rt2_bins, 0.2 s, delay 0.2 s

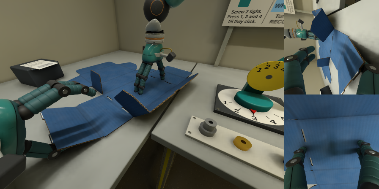R 409 -366 836, 0 0 -100, 0 100 0, 126, tips 0 -75 145, 12 74 147, -12 74 146. L 373 -90 879, 19 -88 -44, -9 43 -90, 87, tips 0 53 145, 12 -52 147, -12 -52 147. Base. Head -46 35. Camera 168 -62 1044, 57 -59 -57, -72 -70 0

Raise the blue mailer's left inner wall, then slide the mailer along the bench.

0 128 128 128 128 128 128 17 128 128 128 128 128 128 128 128 128 130 113 151 128 128 122 78 128 128 128 128 128 128 128 128 128 128 128 128 128 128
